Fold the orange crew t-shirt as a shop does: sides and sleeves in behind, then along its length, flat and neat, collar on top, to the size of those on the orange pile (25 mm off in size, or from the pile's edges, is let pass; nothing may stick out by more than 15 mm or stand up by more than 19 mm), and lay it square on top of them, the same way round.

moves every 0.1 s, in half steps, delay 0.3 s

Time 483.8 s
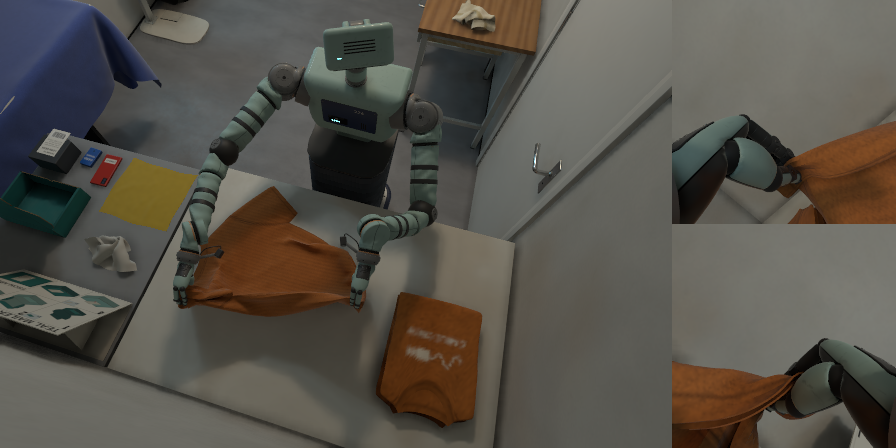C566 R393783309487577437485436425000t511527606i515540605m504537605e413763427 L516768305489585449517552584000t511470605i518458605m504456606e573785384

R509500501500502500500 L506534469499502502500
R508500502 L505534468
R508500502499502502500 L505536468498502499500
R508500502499504502500 L504534470498504499500
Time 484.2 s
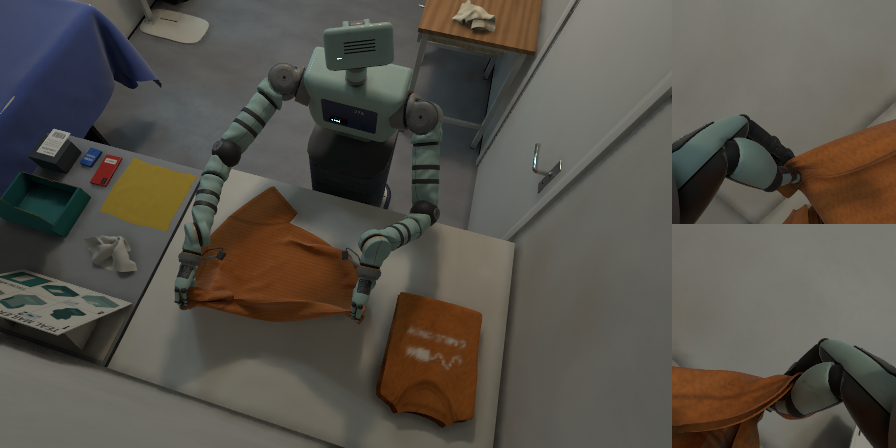C566 R394784308486577437483436425000t511527606i515540605m504537605e415764426 L516777298489586449519552583000t511470605i518458605m504456606e575785384

R508500502 L505532471
R508500502500502500500 L505534471500502500500
R508500502 L504534470
R512500503500502500500 L505534471499502502500
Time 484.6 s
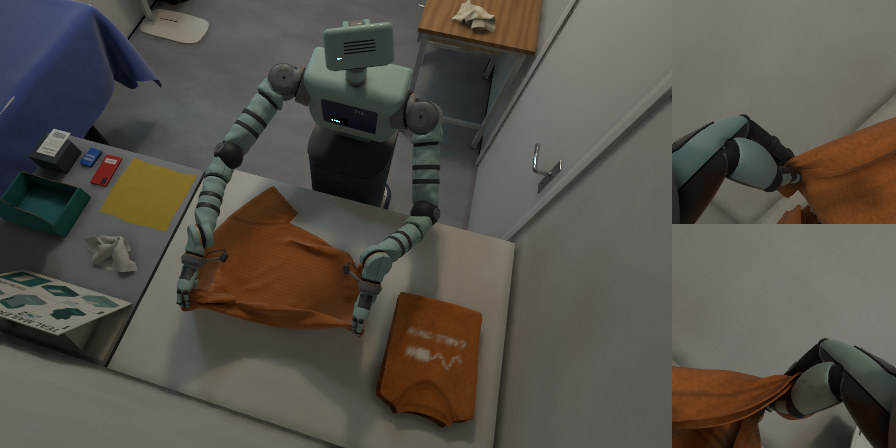C566 R395785307484576438482436426000t511527606i515540605m504537605e416766425 L517785290488585449521552583000t511470605i518458605m504456606e575784384

R519498504501504498500 L508536474497504501500
R523496504501504498500 L508536474497504501500
R522496506 L508536474497504501500
R520496505500502500500 L507536476497504501500
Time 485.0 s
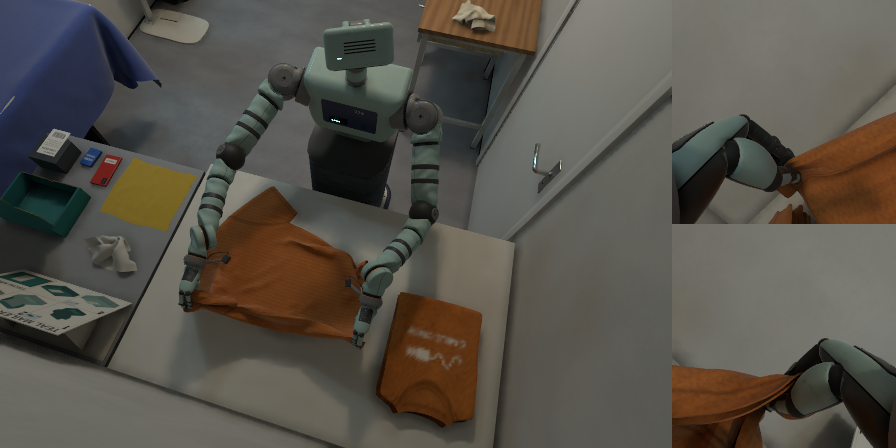C566 R397786307483577438481436426000t511527606i515540605m504537605e418767425 L518794283487585450521552583000t511470605i518458605m504456606e573782383

R519496504500504500500 L507534476
R521498503502504501500 L507536476499504502500
R519498504503504499500 L507532479
R511496504 L509514489498500499500
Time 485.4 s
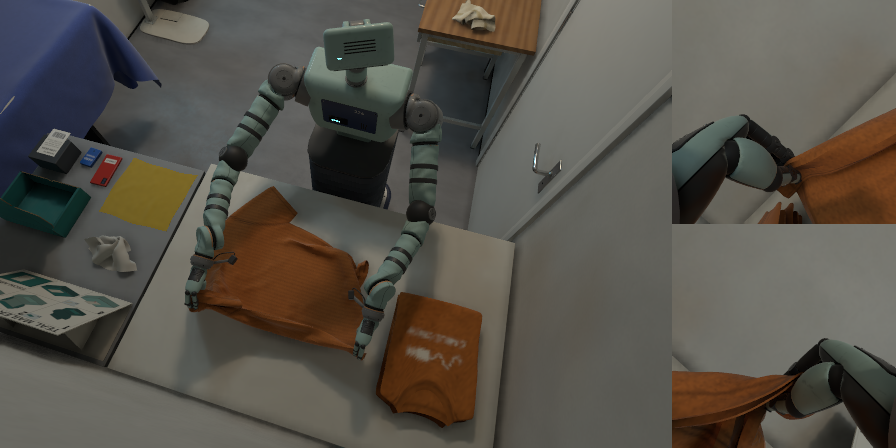C566 R401786307482577439479436426000t511527606i515540604m504537605e419770425 L519803276485584448524554581000t511470605i518458605m504456606e570780381

L504500500498500499500
hold
R502496504
R502496504
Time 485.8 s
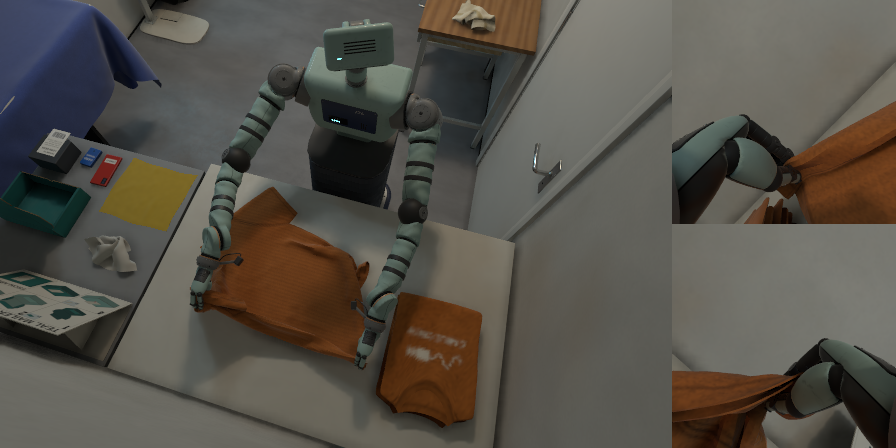C566 R404786307481578440477437426000t511527606i515540604m504537605e421772425 L520810270483584448525555580000t511470605i518458605m504456606e562773379

hold
L500494512
L499494513
hold
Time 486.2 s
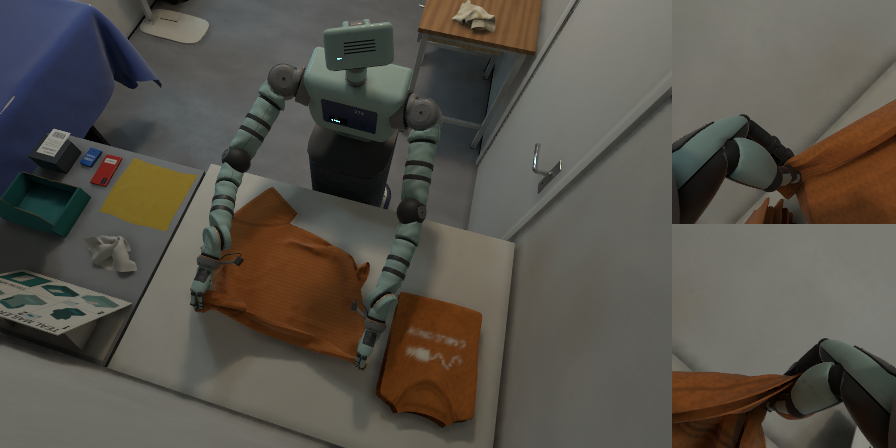C566 R404786307481578440477437426000t511527606i515540604m504537605e421772425 L520810270483584448525555580000t511470605i518458605m504456606e561772379

hold
L500494507
hold
hold
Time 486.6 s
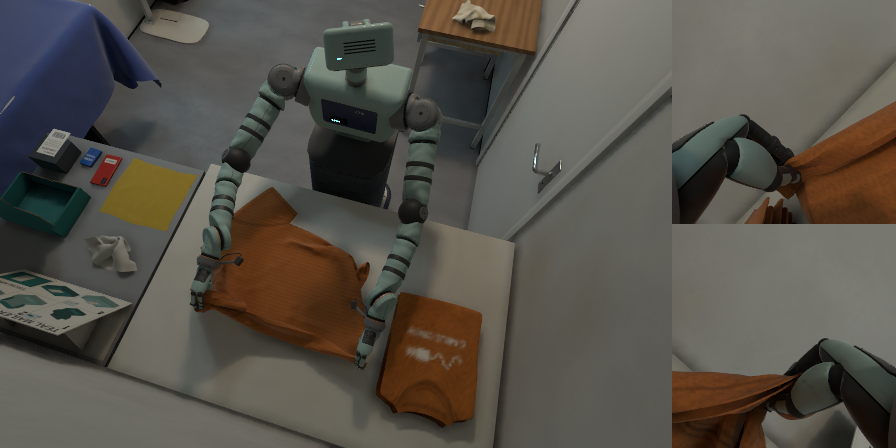C566 R404786307481578440477437426000t511527606i515540604m504537605e421772425 L520810271483584448525555580000t511470605i518458605m504456606e563774379

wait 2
R505506515 L501498510503500499500
R508516526 L504502514
R507520527 L503502515503500499500
R507520527 L503502515505500499500
R509520528 L504502514505500499500
R508520526 L504502514504500498500
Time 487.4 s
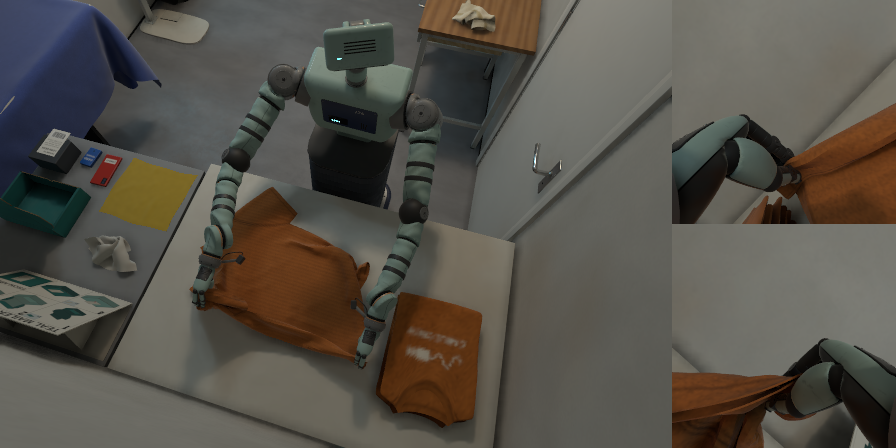C566 R405788309481578440477437426000t511527606i515540604m504537605e420775427 L520810271484584449525554580000t511470605i518458605m504456606e564775380

R508520526 L505502512504500498500
R507520527 L505502512504500500500
R507520527501500498500 L505502515504500500500
R508520526 L504502514504500498500
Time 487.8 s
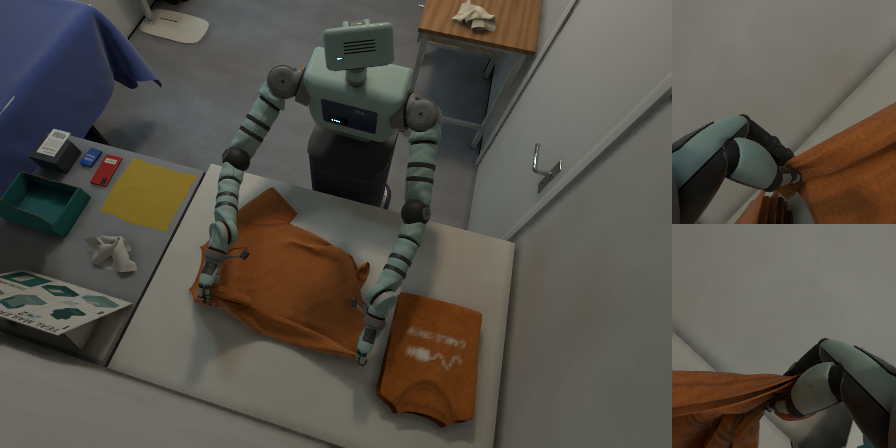C566 R407794315481578440477437426000t511527606i515540604m504537605e418782432 L521812274485586452526550582000t511470605i518458605m504456606e566777380

R508520526 L503504511505500499500
R507522527502500501500e494514519 L503502511505500499500
R507522527 L505502512504500498500
R508520526 L504502514503500499500
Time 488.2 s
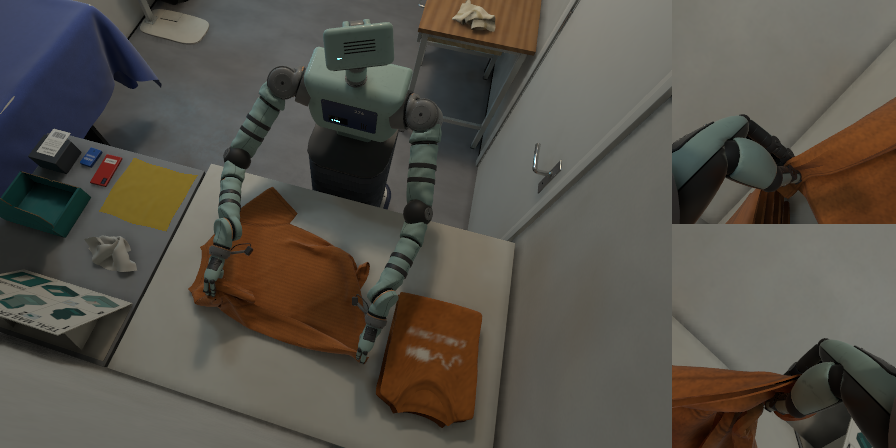C566 R408799320481578441476438425000t511527606i515540604m504537605e417788437 L522814275486588455526547584000t511470605i518458605m504456606e567778381

R509518524 L504502514504500500500
R508518523 L503502511505500499500
R508518523501500498500 L504502509505502499500
R508518523 L503502511505502499500
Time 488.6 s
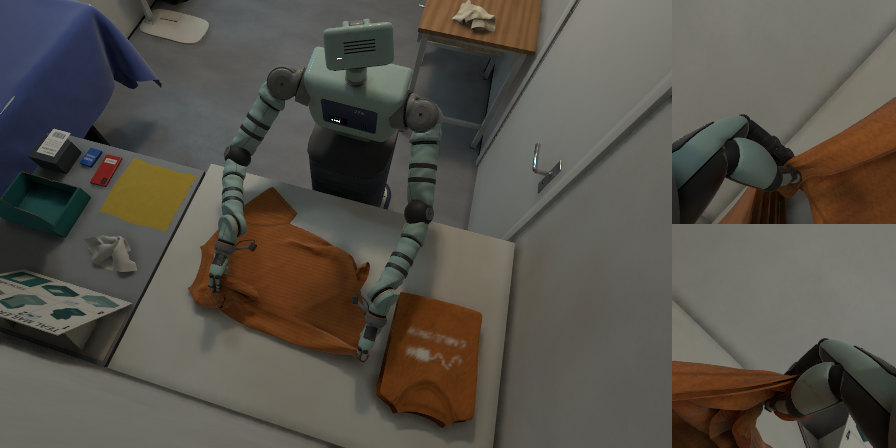C566 R410804325481579441476438425000t511527606i515540604m504537605e416792443 L522815277487590457527544585000t511470605i518458605m504456606e569779381

R508518523 L503502511505500499500
R508518523502498501500 L504502509505500499500
R508518523 L504502509505500499500i495529481
R507518525501500498500 L503502511
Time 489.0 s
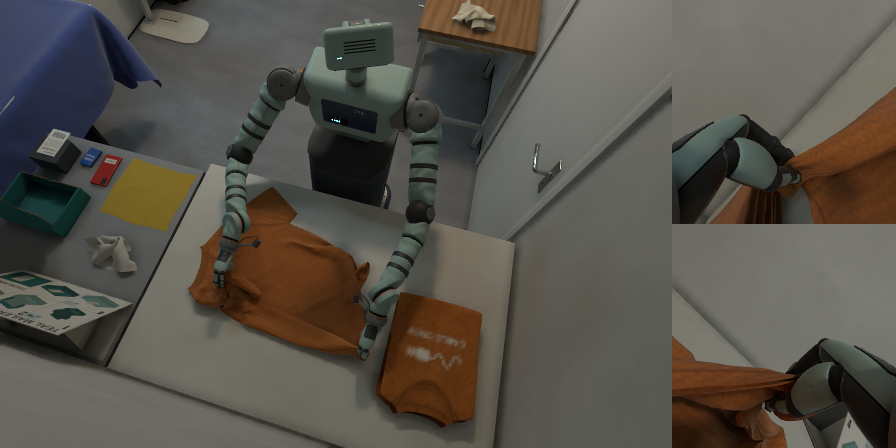C566 R411809330482579442476439425000t511527606i515540604m504537605e416796447 L523817279488592462528540587000t511470605i518458605m504456606e570779381

R508518523501500498500 L503502511504500498500e500494496
R508518523 L504504509505500499500
R509518524503500499500 L503504511505500499500
R510518527 L504506514505500499500
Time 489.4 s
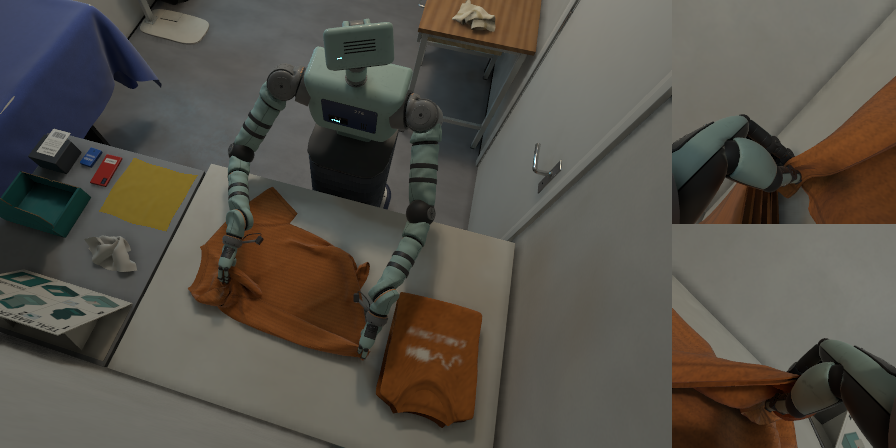C566 R413814335482580442476439424000t511527606i515540604m504537605e416800452 L523818280489593465528537589000t511470605i518458605m504456606e570780381

R511518529503500499500 L504506514506500497500
R510516527 L504506514506500497500
R504508516 L503502511504500500500
hold
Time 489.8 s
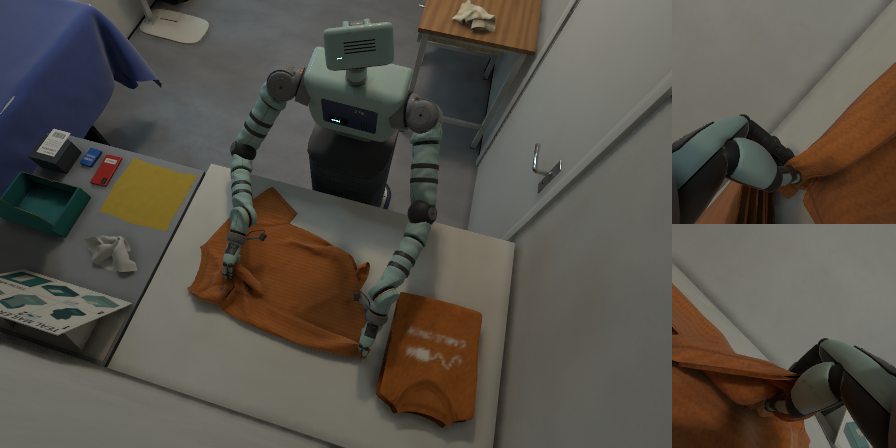C566 R415818339482580443476441423000t511527606i515540604m504537605e417803456 L524820282490594468528533590000t511470605i518458605m504456606e571780381

R501498503
hold
hold
hold
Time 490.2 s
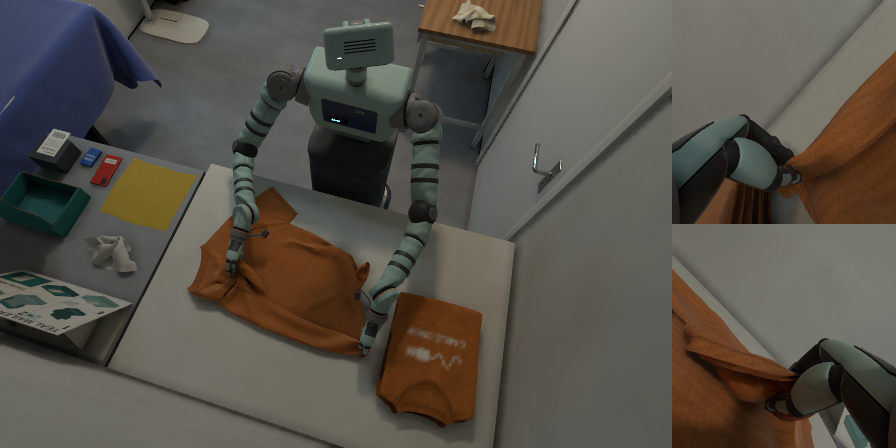C566 R416821344483581444476441423000t511527606i515540604m504537605e418805460 L525822284491595472529530591000t511470605i518458605m504456606e572780381

R500496500
hold
hold
hold
R502498508
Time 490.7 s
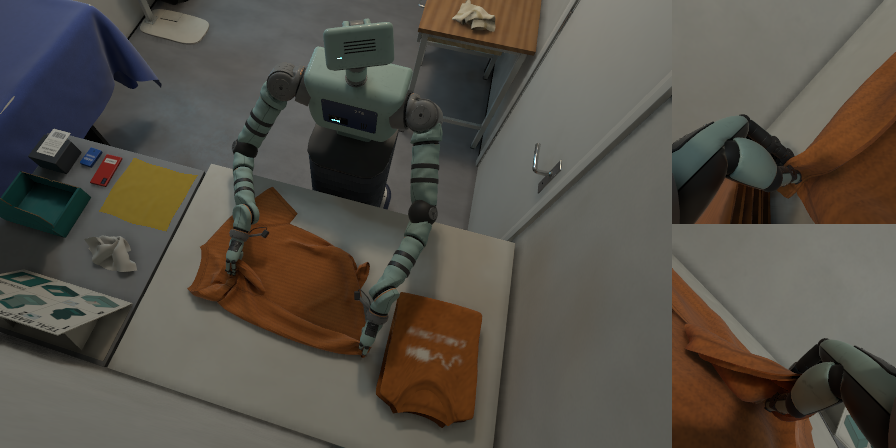C566 R416821343483581444476441423000t511527606i515540604m504537605e418805460 L525822284491595472529530591000t511470605i518458605m504456606e572780381

R504500516 L501498505501500498500
R507498520503500499500 L501500505503500499500
R507498520 L501498505503500499500
R505500519 L501498505503500499500
R505500519 L501498505503500499500
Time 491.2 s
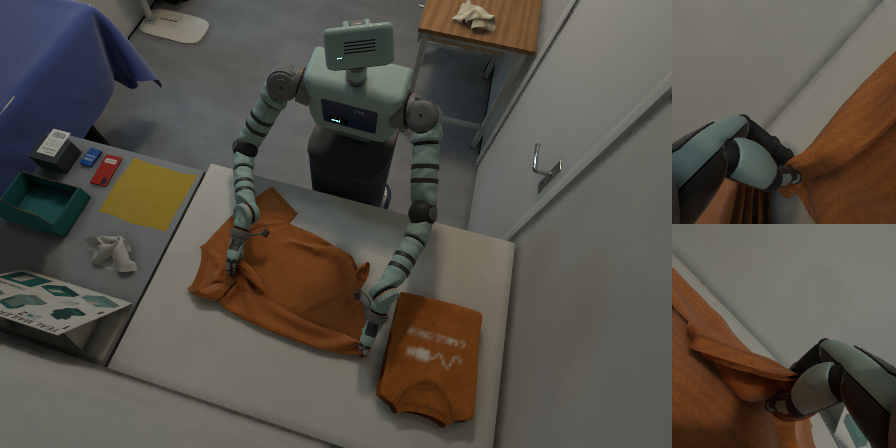C566 R416822345483581444476442423000t511527606i515540604m504537605e418806461 L525822284491596472529529591000t511470605i518458605m504456606e572780381

R507500520e497502510 L501498505503500499500
R507500520503502499500e495500509 L501498505503500499500
R505500519 L501498505503500499500
R506498517
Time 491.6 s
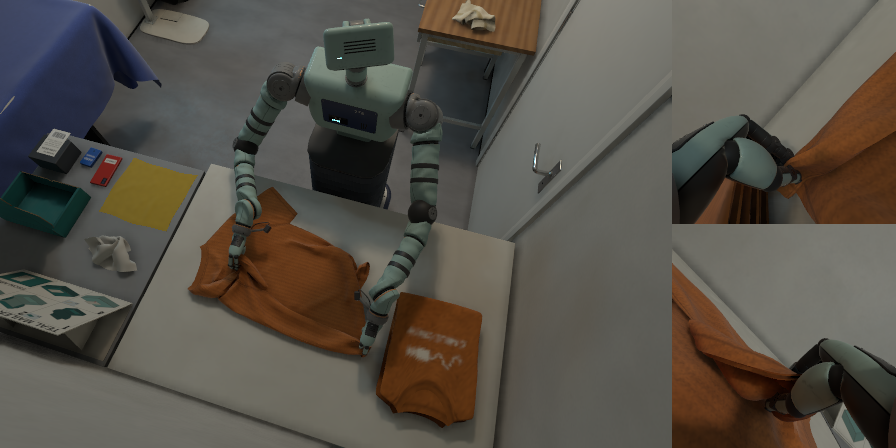C566 R418822349483582445476443422000t511527606i515540604m504537605e417807464 L525822284492596474529527592000t511470605i518458605m504456606e571780381

L501496505501500498500
R502498504
hold
hold
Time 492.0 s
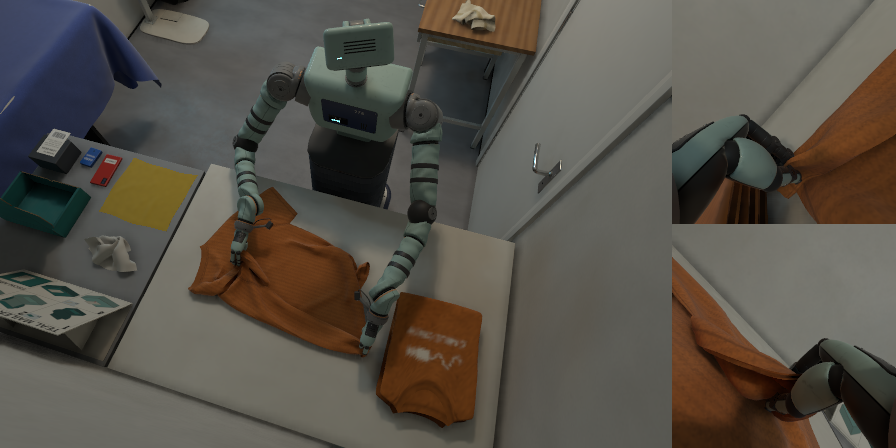C566 R419823352483583446475444421000t511527606i515540604m504537605e417808467 L525823284492597476529525592000t511470605i518458605m504456606e571779381

L501496503
hold
Ri501504501m500504500
hold
Rm500504500
Ri501504501m500504500
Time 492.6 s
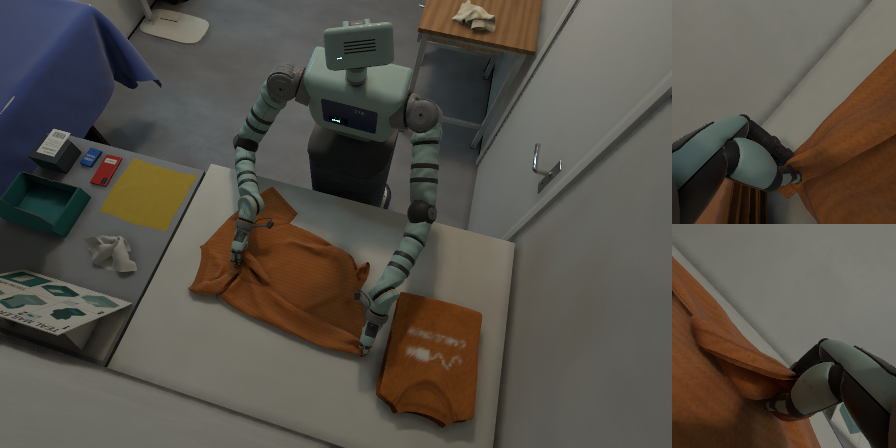C566 R419823353483583446475444421000t511527606i515540604m504537605e417808468 L525823285493597476529525592000t511470605i518458605m504456606e571779381

Ri500504501m500504500
Ri500504501m500504500
Ri500504501m500504500
Ri500504501m501504500
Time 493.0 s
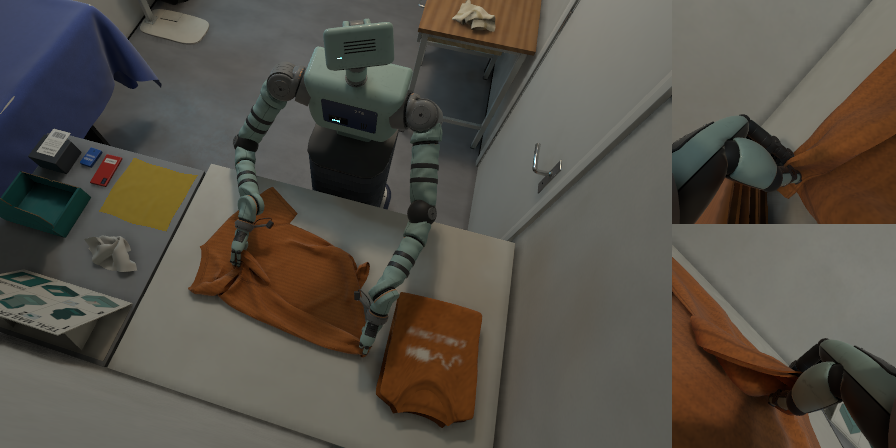C566 R419823353483583446475444421000t511534604i516546607m503544606e417808468 L525823285493597476529525592000t511470605i518458605m504456606e571779381

Ri500504500m501504499
Rt502507497i500504501m500504500
Ri500504500m500504499
Ri500504500m500505500
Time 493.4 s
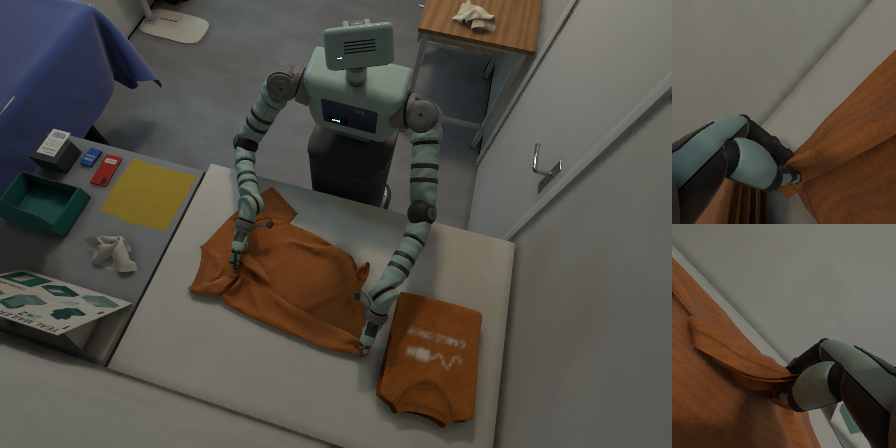C566 R419823353483583446475444421000t512542601i517555608m503551606e417808468 L525823285493597476529525592000t511470605i518458605m504456606e571779381

Ri500504500m500505500
Ri500504500m500506501
Ri500504500m500506500
Ri500504499m500506500
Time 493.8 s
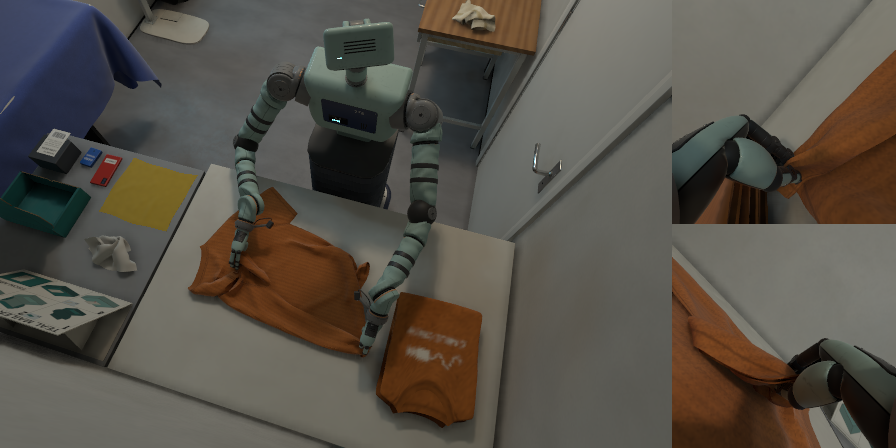C566 R419823353483583446475444421000t513547600i517561608m504556606e417808468 L525823285493597476529525592000t511470605i518458605m504456606e571779381

Ri500504499m500506500
Rm500506500
Ri500504499m500506500
Ri500504499m500506500
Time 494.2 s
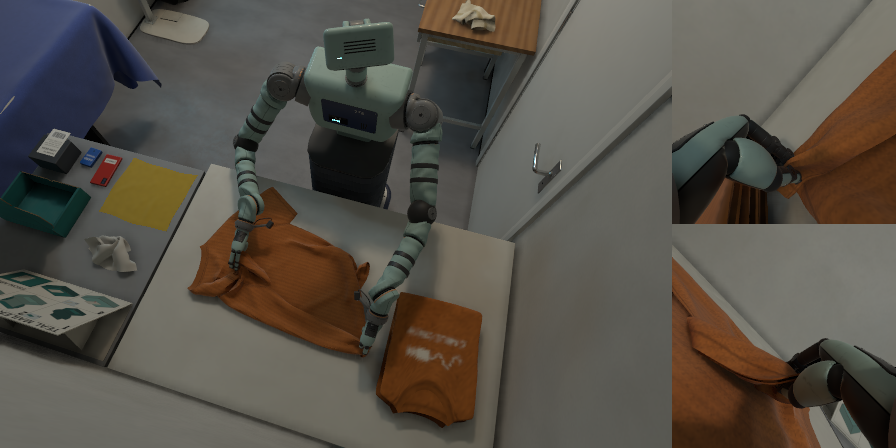C566 R419823353483583446475444421003t514549599i517566608m504563606e417808468 L525823285493597476529525592000t511470605i518458605m504456606e571779381

Rm500506500
Ri500504499m500506500
Ri500505499m500506499
Ri500505499
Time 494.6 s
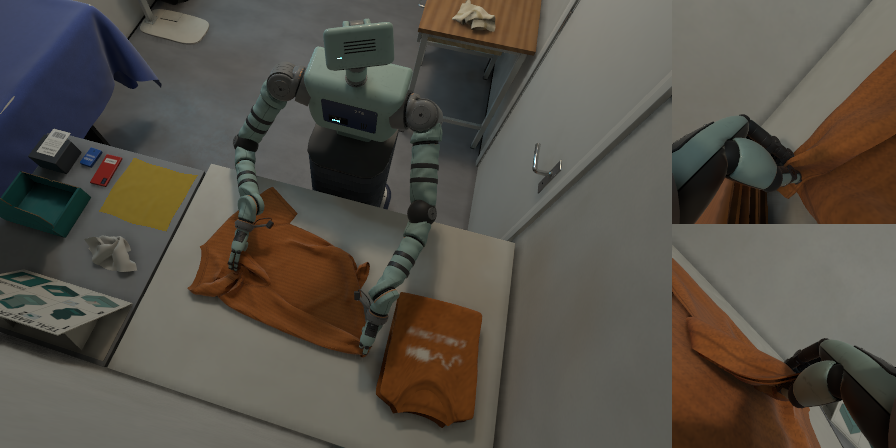C566 R419823353483583446475444421009t514549598i517570607m504570606e417808468 L525823285493597476529525592000t511470605i518458605m504456606e571779381

Ri500505499
hold
hold
hold
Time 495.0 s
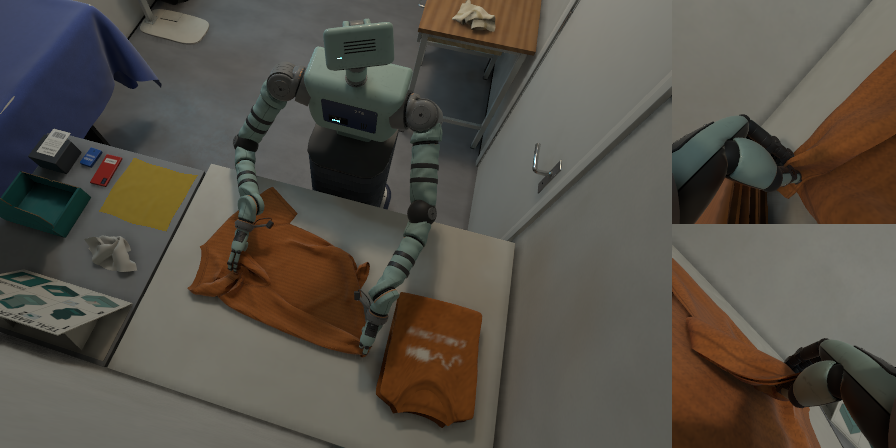C566 R419823353483583446475444421015t514549598i517575606m504577605e417808468 L525823285493597476529525592000t511470605i518458605m504456606e571779381

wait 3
R501496503
R502494508
R504492514
R505492515502498501500 Li495529481
R505494515
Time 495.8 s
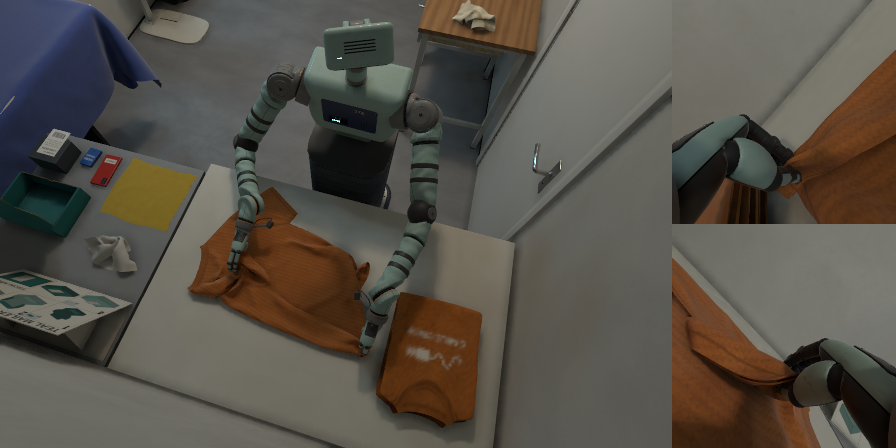C566 R419823353483583446475444421017t514549598i517578605m504578605e417808468 L525823285493597476529525592000t511470605i518458605m504456606e571779381

R504494514501500498500
R504492514501500498500
R505492515
R504492514
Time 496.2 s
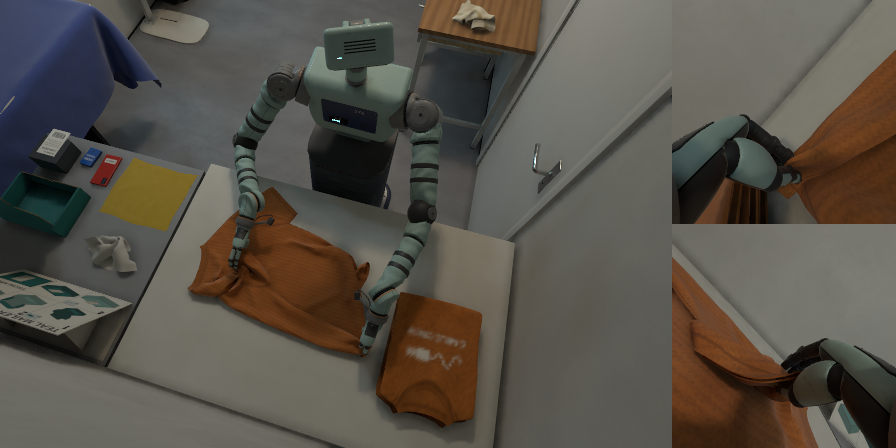C566 R420822356483583447476444421017t514549598i517578605m504578605e416808470 L525823285493597476529525592000t511470605i518458605m504456606e571779381

R502494508
hold
hold
R502496508
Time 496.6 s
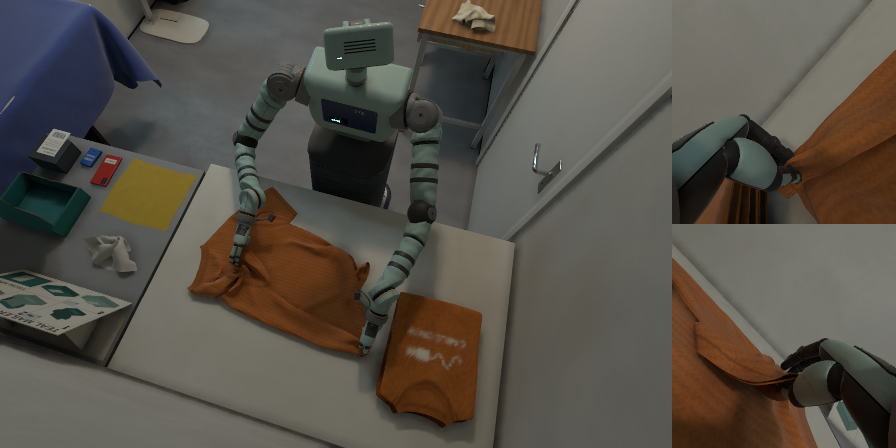C566 R421821359484583447475445420017t514549598i517578605m504578605e416809472 L525823285493597476529525592000t511470605i518458605m504456606e571779381

R504496514
R504494516
R504494516
R503496515
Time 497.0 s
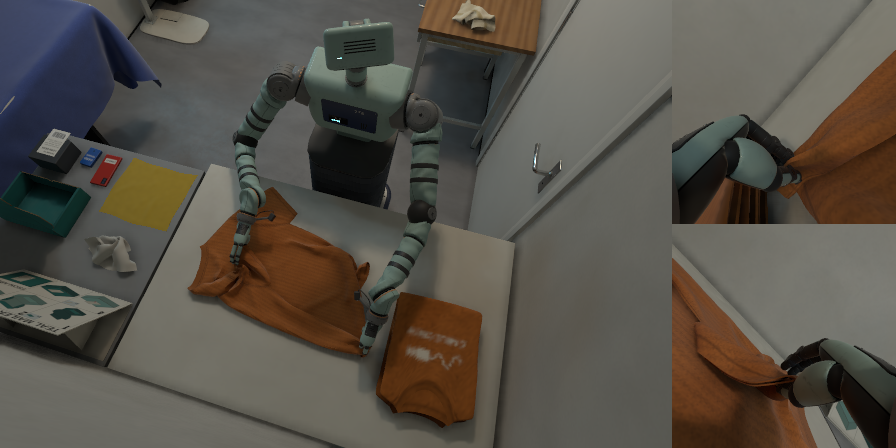C566 R421821359484583447475445420017t514549598i517578605m504578605e416809473 L525823285493597476529525592000t511470605i518458605m504456606e571779381

R504496514
R504496514497500501500
R504496514
R503496511
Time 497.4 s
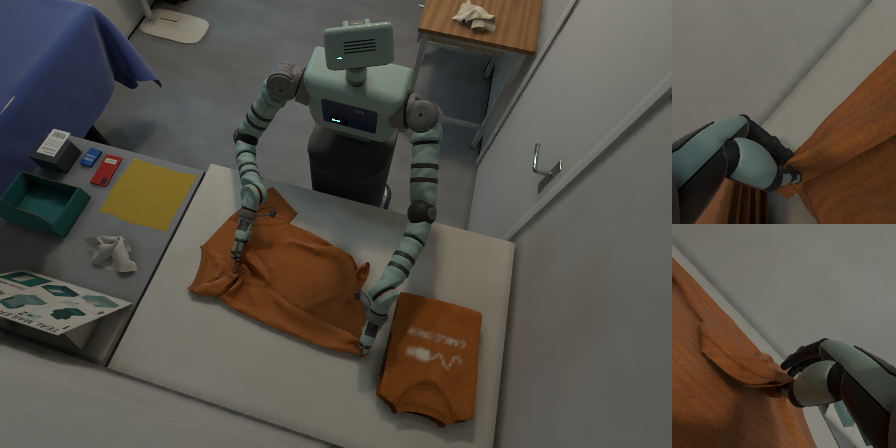C566 R422821363483583447475445420017t514549598i517578605m504578605e416809475 L525823285493597476529525592000t511470605i518458605m504456606e571779381

hold
hold
hold
R505500499
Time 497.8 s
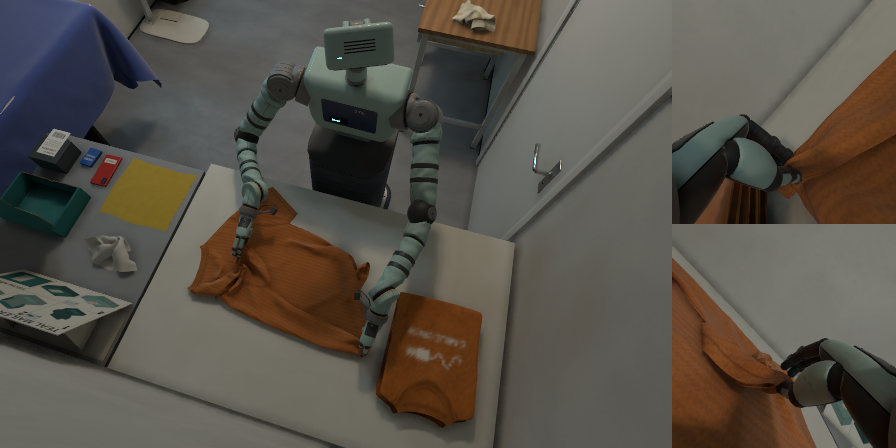C566 R422820365483583446475444421017t514549598i517578605m504578605e416810478 L525823285493597476529525592000t511470605i518458605m504456606e571779381

R511502497
R513500498
R512500500
R513502498
R513502498
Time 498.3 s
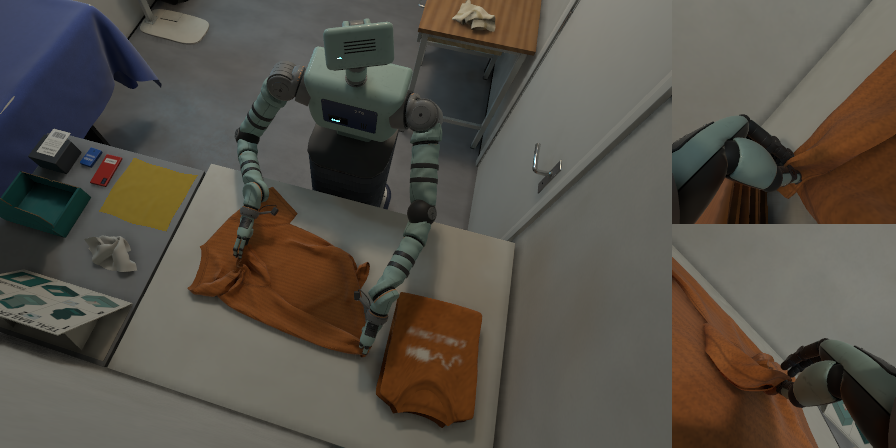C566 R423821365483583446475444421017t514549598i517578605m504578605e417811477 L525823285493597476529525592000t511470605i518458605m504456606e571779381

hold
hold
hold
R500494500t499488506i500495500m500495500
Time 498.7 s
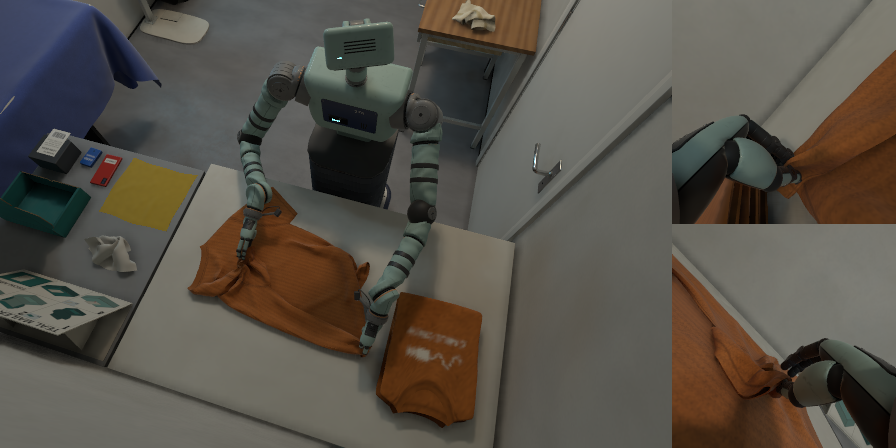C566 R426822364483583446475444421017t514549598i517578605m504578605e419812476 L525823285493597476529525592000t511470605i518458605m504456606e571779381

R501492498
R501492498t499491505i500495500m500495500
R500492500t499499502i500495500m500495500
R498492499t500502500i500495500m500495500
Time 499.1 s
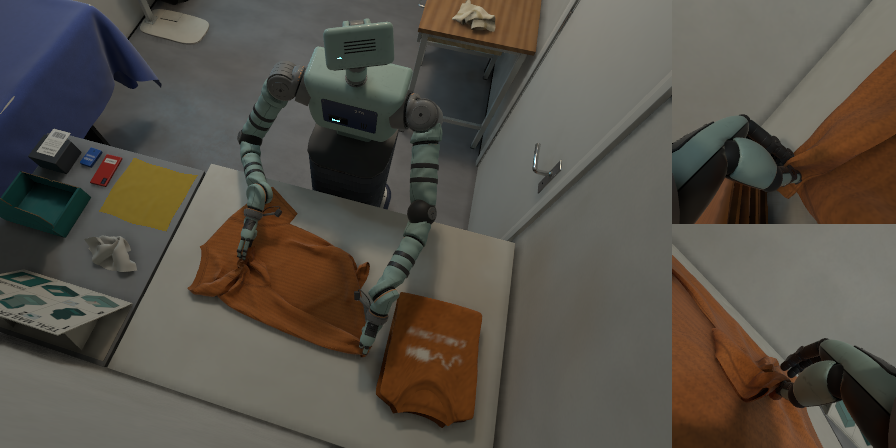C566 R426822363483583446475444421019t514544601i517576605m504576605e419812476 L525823285493597476529525592000t511470605i518458605m504456606e571779381

R499492497i500495500m500495500
R499492497499502502500i500495500m500495500
R501492498i501495500m500495500
Ri501495500m500495500
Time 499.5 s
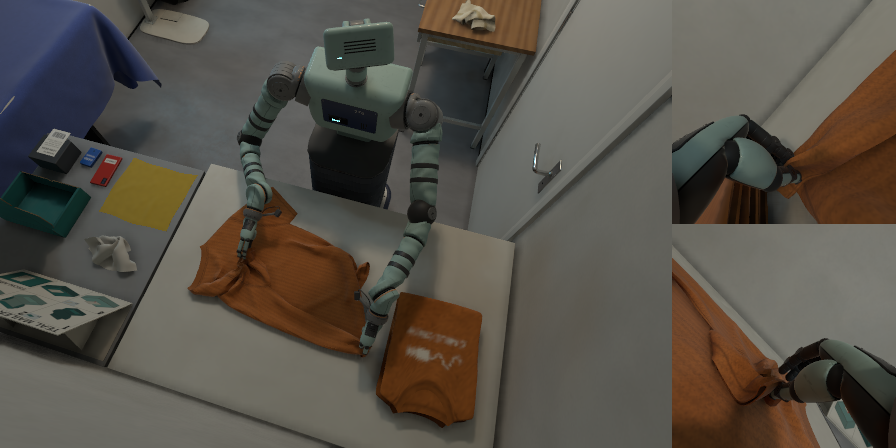C566 R426821363483583446475444421018t513540605i517570605m504570605e419811475 L525823285493597476529525592000t511470605i518458605m504456606e571779381

Ri500495500m500495500
R501496503i500495500m500495500
Ri500495500m500495500
Ri500495500m500495500
